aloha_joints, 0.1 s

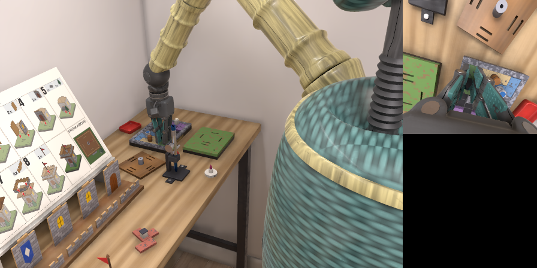R joints 132 19 -13 94 -5 -37 -110, 739 -508 866, -3 0 -100, 100 2 -3, 13. Torso joints 617. Base. Camera 43 556 1574, 40 -78 -49, -90 -44 -3
[2.307, 0.334, -0.234, 1.638, -0.092, -0.653, -1.916, 0.12, 0.617, 0.000, 0.000, 0.000]

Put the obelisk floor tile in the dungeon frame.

[2.307, 0.335, -0.235, 1.639, -0.092, -0.652, -1.916, 0.26, 0.617, 0.000, 0.000, 0.000]
